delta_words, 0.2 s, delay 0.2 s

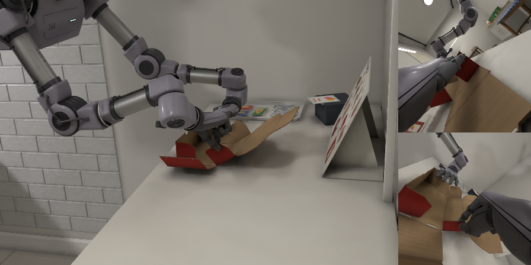R 14 516 1329, 32 93 20, 50 -34 80, 0, tips 14 40 124, 21 51 125, 5 44 71, -11 40 63, -27 37 57. L 21 589 1549, -5 79 -61, 49 55 68, 30, tips 56 -104 74, 30 -144 96, 5 -153 102, -20 -144 97, -44 -122 85. Base. Camera 588, -3 34 94, 100 8 0

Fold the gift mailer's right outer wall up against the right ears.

R left 17 down 1 away 8 tipnear 1 tipright 1t502511496i499489496m500500495r500501495l500500497 L left 3 down 9 tipaway 1 ccw 1 tipright 1 close 15t499500500i499509510m500499499r500500500l500501501
